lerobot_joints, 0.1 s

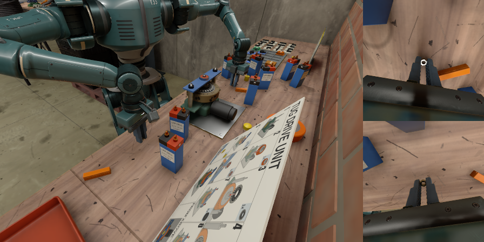R joints 93 45 -111 115 -96 72 -133, 395 -174 918, 0 1 -100, 39 -92 -1, 12. L joints 76 100 -104 120 -103 64 120, 272 450 877, 0 0 -100, 99 13 0, 12. Torso joints 438. Base. Camera 789 -303 1315, -62 46 -64, 59 80 1
{"right_j1.pos": 93.5, "right_j2.pos": 45.3, "right_j3.pos": -111.1, "right_j4.pos": 115.2, "right_j5.pos": -95.7, "right_j6.pos": 71.9, "right_j7.pos": -132.5, "right_grip.pos": 11, "left_j1.pos": 75.8, "left_j2.pos": 100.0, "left_j3.pos": -104.0, "left_j4.pos": 120.2, "left_j5.pos": -102.5, "left_j6.pos": 64.5, "left_j7.pos": 120.2, "left_grip.pos": 11, "t1.pos": 437.9, "forward.pos": 0.0, "left.pos": 0.0, "turn_left.pos": 0.0}

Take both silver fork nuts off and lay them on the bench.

{"right_j1.pos": 89.9, "right_j2.pos": 43.9, "right_j3.pos": -112.7, "right_j4.pos": 113.3, "right_j5.pos": -99.7, "right_j6.pos": 69.3, "right_j7.pos": -130.7, "right_grip.pos": 0, "left_j1.pos": 75.1, "left_j2.pos": 99.4, "left_j3.pos": -104.5, "left_j4.pos": 119.6, "left_j5.pos": -103.0, "left_j6.pos": 63.3, "left_j7.pos": 120.5, "left_grip.pos": 0, "t1.pos": 437.8, "forward.pos": 0.0, "left.pos": 0.0, "turn_left.pos": 0.0}
